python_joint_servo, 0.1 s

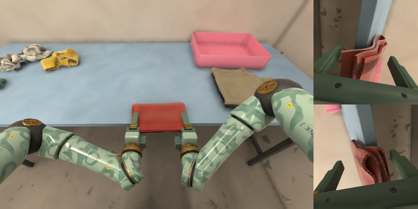R joints 91 12 -144 121 47 -140 103, 467 -110 9, 96 1 -27, -27 -1 -96, 91. L joints 69 24 -117 116 21 -128 67, 472 85 4, 96 2 -27, 27 -2 96, 92. Torso joints 257. Base. Head 0 50. Camera 178 0 487, 64 0 -77, 0 -100 0
right.servo_j([1.589, 0.210, -2.507, 2.109, 0.815, -2.438, 1.805])
right.gripper.move(0.091)
left.servo_j([1.211, 0.414, -2.047, 2.033, 0.358, -2.236, 1.171])
left.gripper.move(0.092)
torso.move(0.257)
base.move(0.000, 0.000, 0.000)
head.move(-0.002, 0.872)

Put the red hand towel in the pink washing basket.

right.servo_j([1.582, 0.214, -2.502, 2.108, 0.814, -2.455, 1.809])
right.gripper.move(0.081)
left.servo_j([1.209, 0.415, -2.047, 2.034, 0.358, -2.238, 1.170])
left.gripper.move(0.082)
